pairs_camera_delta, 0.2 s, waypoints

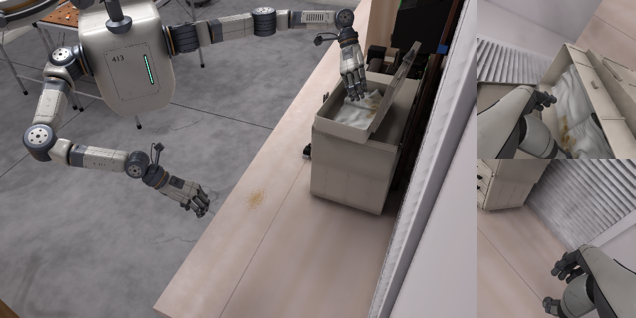R -131 144 1184, 22 73 65, 96 -3 -29, 36, tips 15 21 125, 21 72 125, 4 72 125, -13 73 122, -28 75 109. L 391 -234 1302, 50 74 45, 36 -65 67, 96, tips 15 11 123, 21 -104 125, 4 -105 125, -13 -105 122, -28 -101 104. Camera 1207, -9 -72 -69

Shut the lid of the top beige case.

R: position x=+0 y=+0 z=+0 grip=-1 thumb thumb_x=+0 thumb_y=+0 thumb_z=+0 index index_x=+0 index_y=+1 index_z=+0 middle middle_x=+0 middle_y=+0 middle_z=+0 ring ring_x=+0 ring_y=+0 ring_z=+0 little little_x=+0 little_y=+0 little_z=+0 | L: position x=-6 y=-19 z=-39 rotation rx=+0.6 ry=-0.1 rz=-0.3 thumb thumb_x=+0 thumb_y=-3 thumb_z=+1 index index_x=+0 index_y=+1 index_z=+0 middle middle_x=+0 middle_y=+1 middle_z=+0 ring ring_x=+0 ring_y=+2 ring_z=+0 little little_x=+0 little_y=+0 little_z=+0
